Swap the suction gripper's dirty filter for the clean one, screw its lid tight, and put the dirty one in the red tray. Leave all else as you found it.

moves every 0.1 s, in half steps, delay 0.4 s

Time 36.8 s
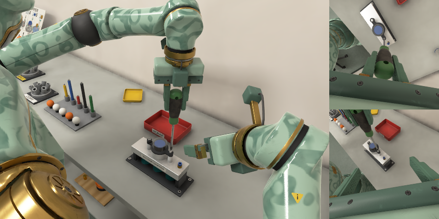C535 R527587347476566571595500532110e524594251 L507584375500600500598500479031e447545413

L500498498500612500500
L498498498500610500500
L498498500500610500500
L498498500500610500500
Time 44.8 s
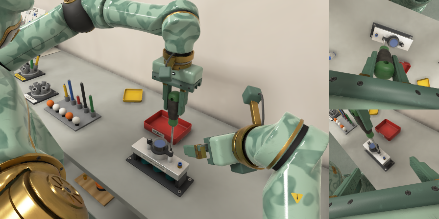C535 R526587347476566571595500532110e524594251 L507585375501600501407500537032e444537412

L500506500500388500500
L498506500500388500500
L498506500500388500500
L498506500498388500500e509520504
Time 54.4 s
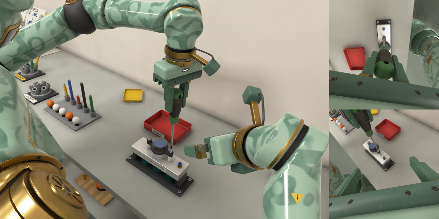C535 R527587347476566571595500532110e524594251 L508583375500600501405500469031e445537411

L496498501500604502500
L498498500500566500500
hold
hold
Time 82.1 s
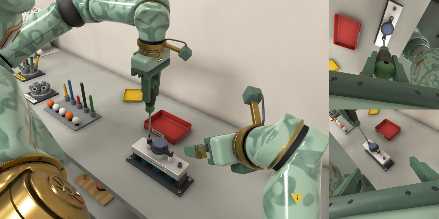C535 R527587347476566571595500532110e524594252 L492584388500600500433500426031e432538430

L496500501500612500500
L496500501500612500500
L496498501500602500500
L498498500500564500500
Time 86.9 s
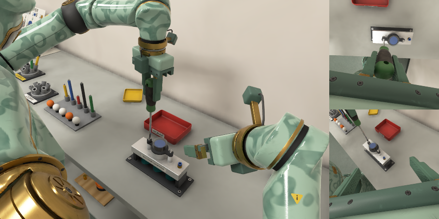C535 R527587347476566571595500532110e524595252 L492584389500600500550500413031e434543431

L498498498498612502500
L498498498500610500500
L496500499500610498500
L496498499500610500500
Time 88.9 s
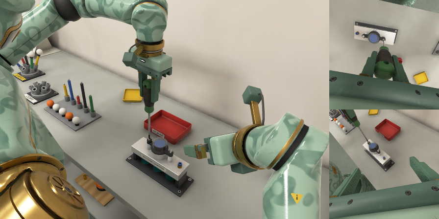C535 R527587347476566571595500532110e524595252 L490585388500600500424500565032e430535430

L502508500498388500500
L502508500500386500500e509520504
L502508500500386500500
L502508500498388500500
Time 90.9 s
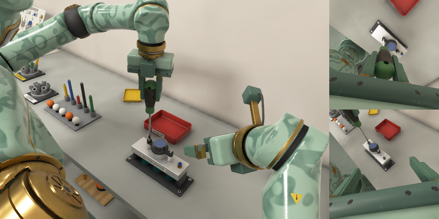C535 R526587347476566571595500532110e524594252 L491585389500600501599499514031e435549432

L498498498498456498500
L500492500498492498500
L500486500498522500500
L500488500498560500500
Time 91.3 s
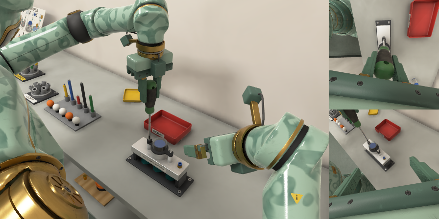C535 R527587347476566571595500532110e524595252 L491585389500600501569500572031e437553432

L502496500500592500500
L502498502500608500500
L502498500500610500500
L502498500500610500500
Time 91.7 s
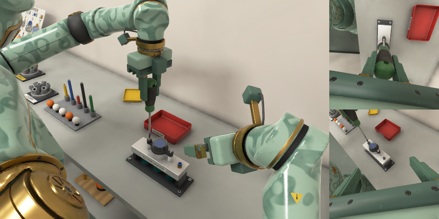C535 R527587347476566571595500532110e524595252 L491584389500600499587500549031e436551432

L500498498500610500500
L500498498500612500500
L500498498500612500500e496490499
L500500498498610500500
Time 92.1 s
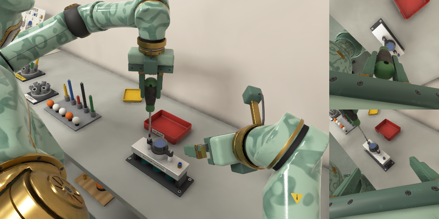C535 R527587347476566571595500532110e524595252 L492584389500600500598500480031e435546431

L500500498498610500500
L499498496500612500500
L497498496500612500500
L497498496500612500500
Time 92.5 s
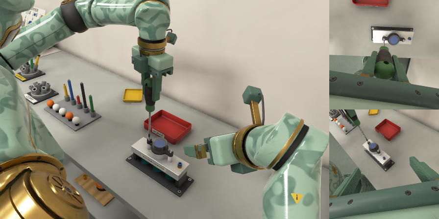C535 R527587347476566571595500532110e524595252 L492584389499600500541500409031e434543431

L498498498500610500500
L498498498500612500500
L496498499498612500500
L496498499498612500500
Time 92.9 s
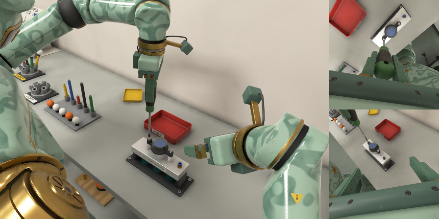C535 R527587347476566571595500532110e524595252 L492584388500600500459500409031e433539430

L496498499500610500500e496496501
L496498499500612500500
L496500501500612500500
L496498501500612500500
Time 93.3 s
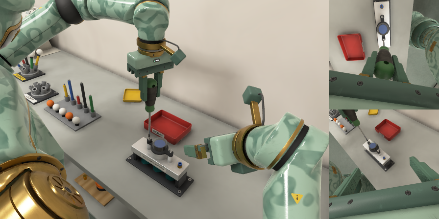C535 R527587347476566571595500532110e524595252 L491584388500600500409500459031e431536429

L496498501500604500500
L498498500500564500500
hold
hold
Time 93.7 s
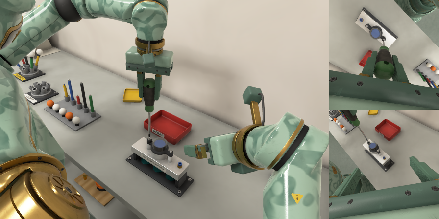C535 R527587347476566571595500532110e524595252 L491584388500600500409500541031e430535429

L498500500500500500500
hold
L498510500
L500518500500492500500
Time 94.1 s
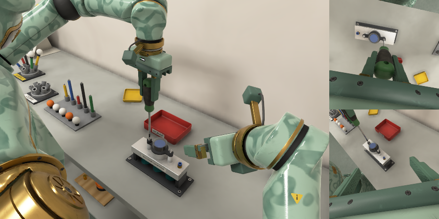C535 R527587347476566571595500532110e524595252 L490584388500600500424500565031e430534429

L500514500500454500500
L502508498500412500500
L502508498500392500500
L504508499500388500500e511518502
L504508499500388500500
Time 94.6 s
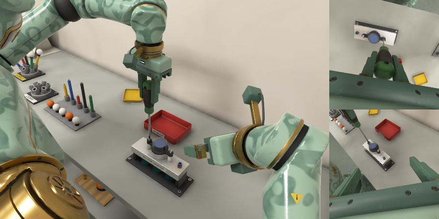C535 R526587347476566571595500532110e524595252 L490585388501600500411501546032e430535430

L502508502498386500500
L502508502500388500500
L502508502500388500500
L502508502500386500500
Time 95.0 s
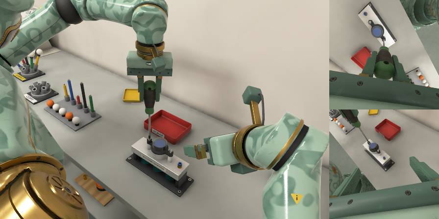C535 R526587347476566571595500532110e524594252 L491585388500600501406501465031e432537430

L500508502500386500500e505522507
L500508502500388500500e507526507
L500508502498388500500
L501508504498386500500
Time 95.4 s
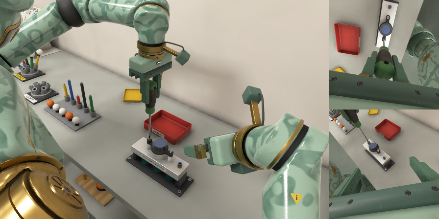C535 R526587347476566571595500532110e524594252 L492585388500600501454501411031e433539430

L498508502498388500500
L498508502500388500500
L498508502500386500500
L498508502498386500500
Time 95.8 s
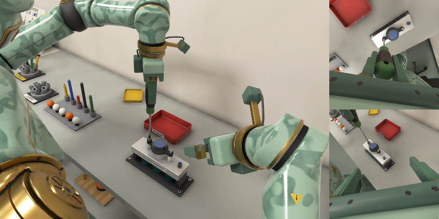C535 R526587347476566571595500532110e524595252 L492585389500600500535500406031e434543431

L498508500498386498500e507532507
L498508500500386498500e507534507
L498508498500386498500
L498508500498388498500
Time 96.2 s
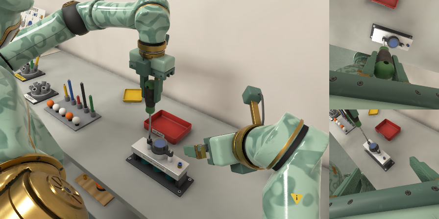C535 R526587347476566571595500532110e524595252 L491585389500600500596500473031e434546432

L498506500498394498500
L500504498498422498500
L500498498500456500500
L500492500498490500500
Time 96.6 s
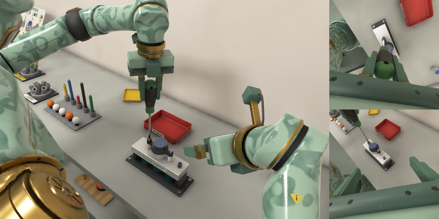C535 R526587347476566571595500532110e524595252 L491585389500600501590500544031e436551432

L500486500498522498500
L500488500500562498500
L502496500500594500500
L502500502500608500500e497482496
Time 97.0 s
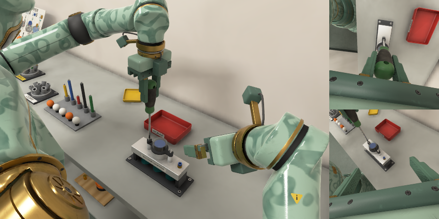C535 R527587347476566571595500532110e524595252 L491585389499600500568501573031e436552432

L502498502500610500500
L500498500500612500500
L502498498500610500500
L502498498500612500500
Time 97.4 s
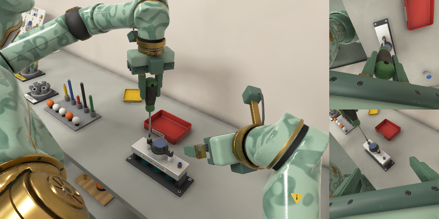C535 R527587347476566571595500532110e524594252 L491584389500600500598500521031e435548432

L502498498500610500500
L500498498500612500500e497488496
L499498496500612500500
L499500496500612500500
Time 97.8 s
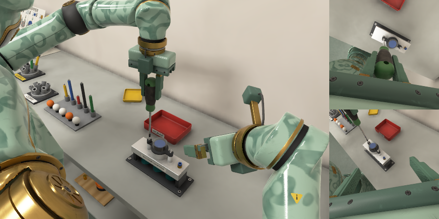C535 R527587347476566571595500532110e524594252 L492584389499600500574501433031e434544431

L497498496498610500500
L497498496498612500500
L498498498500612500500
L496498499500612500500
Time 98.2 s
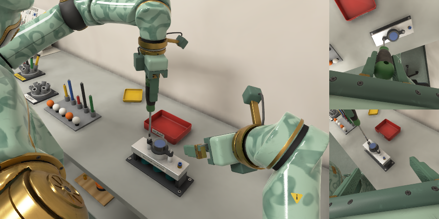C535 R527587347476566571595500532110e524594252 L492584388500600501510501401031e433540430

L495498497500610500500
L496498499500612500500e496496501
L496498501500612500500
L496500501498612500500
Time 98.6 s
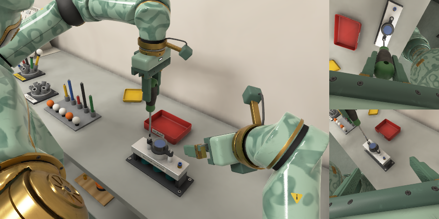C535 R527587347476566571595500532110e524594252 L492583388500600500433500426031e432537429

L496498501500612500500
L494498501500612500500
L496498501500602502500
L498500500500564502500
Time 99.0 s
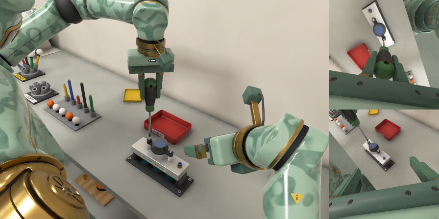C535 R527587347476566571595500532110e524595252 L491584388500600500400500500031e431536430

L498500500500524500500
hold
hold
L500508498
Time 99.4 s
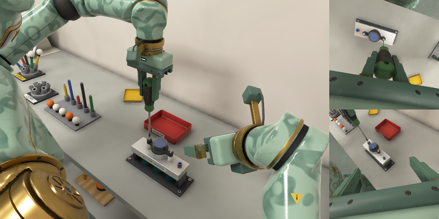C535 R527587347476566571595500532110e524595252 L491584388500600500423500564031e430534429

L500518498500492500500
L500514498500456500500
L500506498500414500500
L502506498500394500500
